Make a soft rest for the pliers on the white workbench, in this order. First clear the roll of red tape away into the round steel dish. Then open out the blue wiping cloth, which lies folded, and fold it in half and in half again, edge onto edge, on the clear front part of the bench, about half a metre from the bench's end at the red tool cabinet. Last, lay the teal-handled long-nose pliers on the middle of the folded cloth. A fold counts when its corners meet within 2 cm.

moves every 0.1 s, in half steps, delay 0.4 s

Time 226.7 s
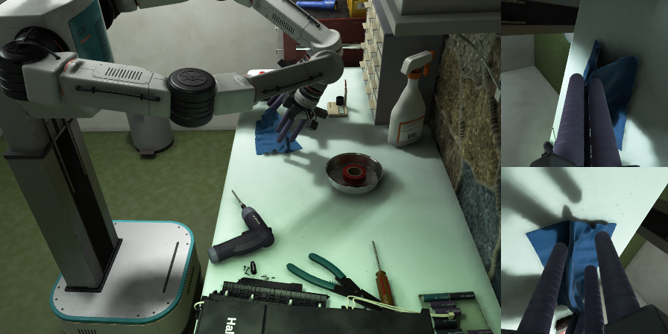C537 R509688534453588505457482412040e456618478 L503680569430571489561566543009e469591619

R488506500500500500490
R500502500
R506502501500500500482
R506504501
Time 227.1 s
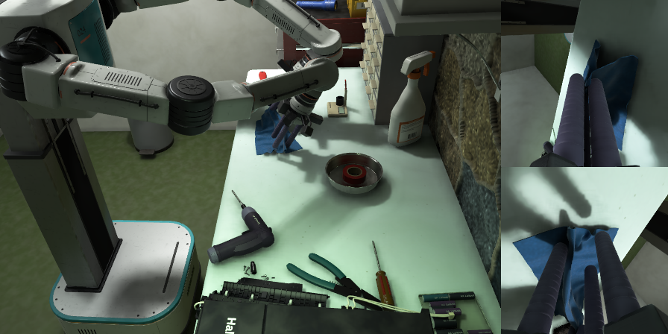C537 R505692534453588505457482412040e455621475 L503680569430571489561566543009e469591619

R506502499500500500492
R506502499
R504502499500500498493
R502502500500500498493
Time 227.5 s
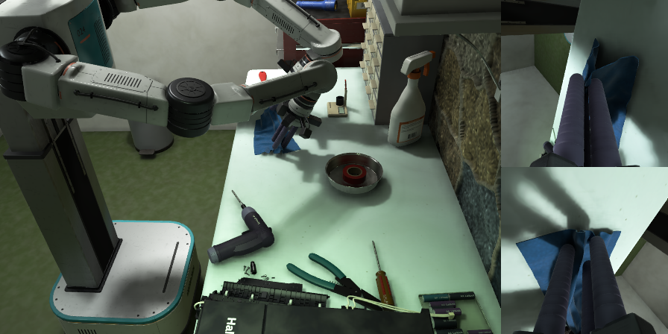C537 R506693535453588505457482412022e455621477 L503680568430571489561566543009e469591619

R500500498
hold
hold
hold
